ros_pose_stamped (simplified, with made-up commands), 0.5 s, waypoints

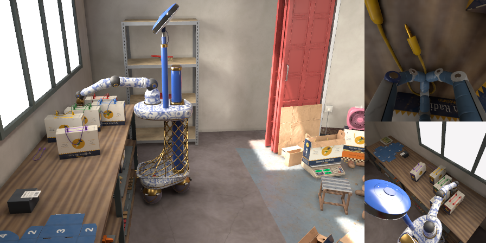R 682 185 4, 6 18 -98, -92 40 2, 0, tips 0 -7 135, 7 6 135, -7 2 134. Base. Camera -55 2855 1039, -5 -93 -36, -100 6 -1
pose: {position: {x: 0.6823, y: 0.1854, z: 0.0036}, orientation: {x: -0.544, y: 0.834, z: 0.058, w: 0.072}}
gripper: {position: 0.0000}
thumb: {thumb_x: 0.0000, thumb_y: -0.0068, thumb_z: 0.1346}
index: {index_x: 0.0071, index_y: 0.0055, index_z: 0.1346}
middle: {middle_x: -0.0065, middle_y: 0.0023, middle_z: 0.1337}
base: {forward: 0.0000, left: 0.0000, turn_left: 0.000}

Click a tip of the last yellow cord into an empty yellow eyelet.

pose: {position: {x: 0.6821, y: 0.1851, z: 0.0038}, orientation: {x: -0.544, y: 0.834, z: 0.058, w: 0.072}}
gripper: {position: 0.0208}
thumb: {thumb_x: 0.0000, thumb_y: -0.0182, thumb_z: 0.1322}
index: {index_x: 0.0157, index_y: 0.0089, index_z: 0.1328}
middle: {middle_x: -0.0159, middle_y: 0.0097, middle_z: 0.1322}
base: {forward: 0.0001, left: 0.0000, turn_left: 0.000}
